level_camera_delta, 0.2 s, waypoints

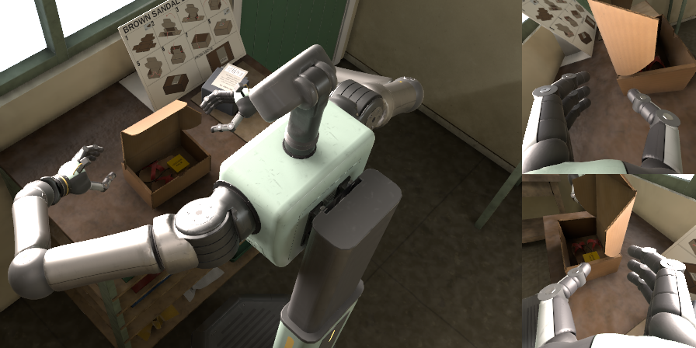R -32 1362 1165, -88 39 -27, -36 -17 92, 55, tips 0 -37 145, 23 35 147, 0 36 147, -23 36 147. L -329 1386 989, 51 42 75, 63 40 -66, 56, tips 0 38 145, 23 -36 147, 0 -36 146, -23 -36 147. Base. Camera 2348, 7 81 58, 100 -8 0

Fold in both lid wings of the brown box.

R484493518507482503501t500500500i500500500m500500500r500500500 L501483497498504496499t500500500i500500500m500500500r500500500 B500500500
